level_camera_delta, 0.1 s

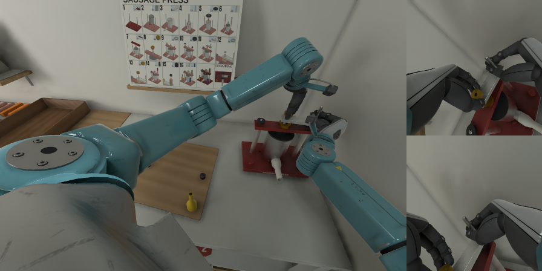R 381 316 450, 3 16 99, 99 -13 -1, 0, tips 16 37 123, 23 47 125, 5 46 123. L 296 318 466, -1 100 -1, -61 -1 -79, 24, tips 16 -26 125, 24 -65 125, 7 -66 125. Base. Head 47 42. Camera 553, 0 67 74, 100 0 0

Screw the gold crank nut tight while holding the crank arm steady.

R499500500500500500500t503516494i496488494m500500500 L499500501500550499483t500487497i499502499m499504498 B500500500
